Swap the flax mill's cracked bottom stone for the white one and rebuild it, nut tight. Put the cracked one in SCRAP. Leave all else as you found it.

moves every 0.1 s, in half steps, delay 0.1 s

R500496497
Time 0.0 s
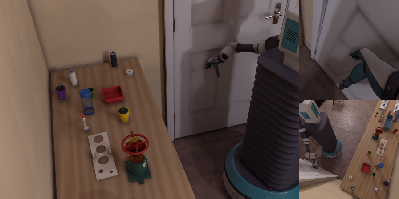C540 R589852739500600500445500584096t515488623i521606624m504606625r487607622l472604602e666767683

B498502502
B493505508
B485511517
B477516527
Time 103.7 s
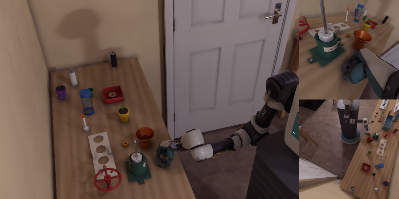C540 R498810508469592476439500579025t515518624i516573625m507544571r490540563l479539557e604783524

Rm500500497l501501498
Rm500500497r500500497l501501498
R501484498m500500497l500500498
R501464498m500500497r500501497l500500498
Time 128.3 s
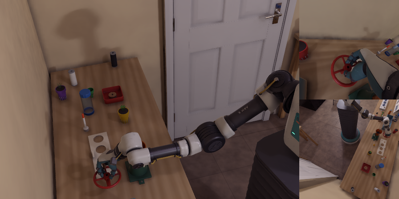C540 R440790477490598481411500545022t515528624i524565625m506566625r491540559l479540553e547750488

R519396512500502500500t502518495i499491498m500491497
R527398518500504500500t502519494i499490497m500491496r499501499
R535400524500504500500l500501499
R543406530500504500500t502518494m500490496r499501499
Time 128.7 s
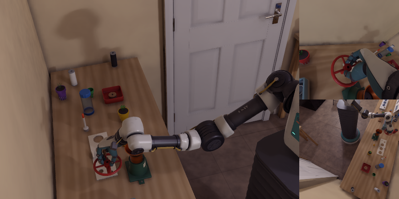C540 R444768480490598481412500547022t515529624i524565625m506566625r490542557l479541551e546749490

R550412537
R557418540500504500500
R564426545
R568436549
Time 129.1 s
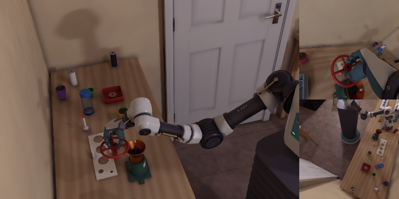C540 R454751488489598482413499549022t515529624i524564625m507566625r490542556l478542551e546751495

R572446554501502498500
R567464551
R556486542501502498500
R538500526
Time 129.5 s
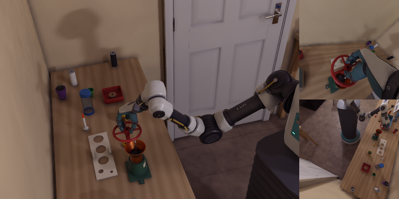C540 R467742498488598482414499550022t515529624i524564625m507566625r490542556l478542551e548755506

R519502512
hold
hold
R502494497
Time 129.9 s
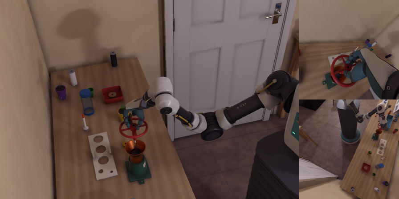C540 R471743501489598482414499551022t515529624i524564625m507566625r490542556l478542551e549756508

hold
R502500497502500501500
R501506496503502502500
R501510496
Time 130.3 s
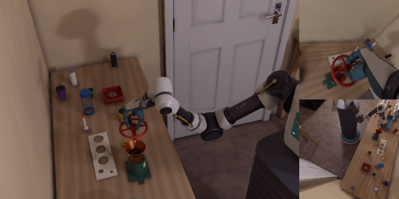C540 R471744501489598483414499551022t515529624i524564625m507566625r490542556l478542551e550757507

R502508497
R504510498
R503510500
R503504500
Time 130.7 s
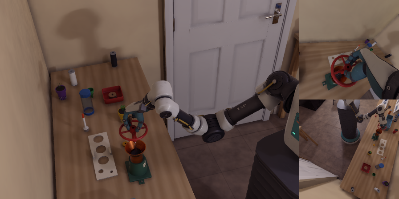C540 R470747500488598484414498551022t515529624i524564625m507566625r490542556l478542551e551758508

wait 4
R504494498
Rt503519494r500501500
hold
hold
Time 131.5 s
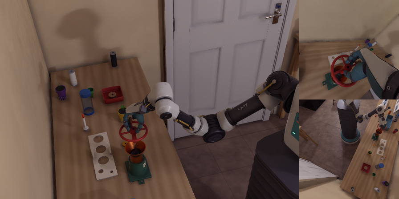C540 R470748500488598484414498551022t515529624i524564625m507566625r490543556l478542551e551758508

R504520498
R504546498
R504572498
R503576500
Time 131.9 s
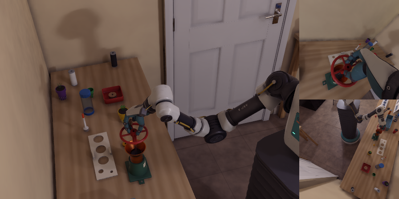C540 R470754500488598484414498551022t515529624i524564625m507566625r490543556l478542551e556763509

R503564500
R502542497
R502518497
R504504498
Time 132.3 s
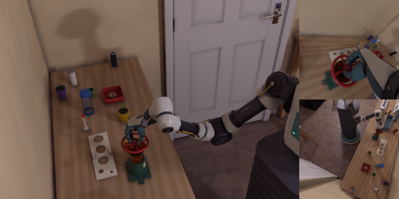C540 R470767500488598484414498551021t516529624i524564625m507566625r490543556l478542551e561767511

R503496500
hold
hold
R503496500t501509498i499496499m500495498
Rt499500500i500499500m500499500
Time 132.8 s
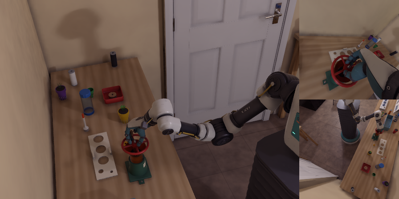C540 R470767500488598484414498551021t516529624i524564625m507566625r490543556l478542551e561767511

Rt500498500i500502500m500502500
Rt500496500i500504500m500504500
Rt500492500i500510500m500510500r500499502l500499501
Rt499491500i500510500m500509500r500500504l501497503
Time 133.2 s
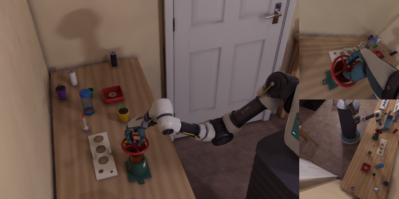C540 R470767500488598484414498551027t516525624i524567625m507569625r490543556l478542551e561767511

Rt499494500i500507500m500505500r500499504l500499504
Rr500497504l500499503
Rr500498504l500499506
Rr500498504
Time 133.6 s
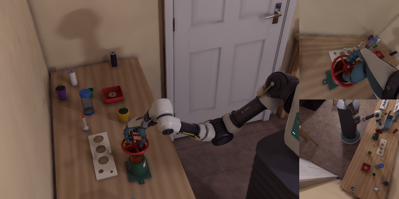C540 R470767500488598484414498551042t515518624i524575625m507575625r490540562l478539556e561767511

R504488498i499500500r500500502
R504472498r500500502
R501456498r500500502
R503446500
